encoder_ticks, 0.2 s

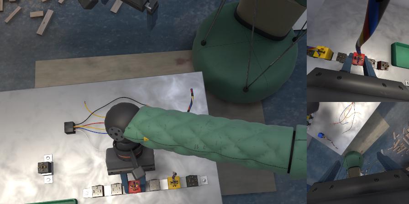R joints 116 59 -93 124 -69 98 -114, 589 -255 308, 0 0 -100, 0 -100 0, 110. L joints 101 11 -111 87 66 -88 117, 894 -56 77, 49 39 -78, 62 -79 0, 29. Torso joints 555. Camera 893 4 961, -23 -15 -96, -53 85 -1
3368,2722,985,3462,1267,3163,753,110,3197,2169,782,3034,2798,1050,3378,29,555

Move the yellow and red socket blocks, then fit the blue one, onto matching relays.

3367,2722,985,3463,1266,3163,753,110,3204,2161,783,3023,2807,1050,3371,0,557
